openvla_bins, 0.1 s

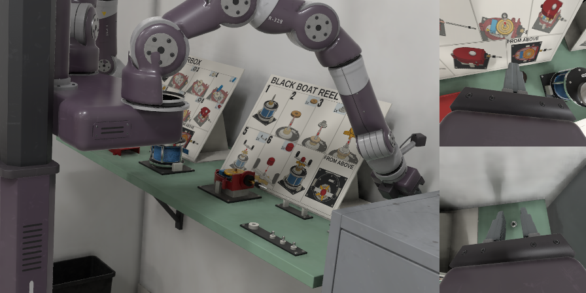R 427 126 1513, 51 60 62, 63 23 -74, 34. L -184 -83 1999, 62 69 37, 28 25 -93, 0. Base. Camera 511, 8 -97 -24

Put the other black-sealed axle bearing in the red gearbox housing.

127 132 130 128 128 128 72 128 128 128 128 128 128 0 128 128 128
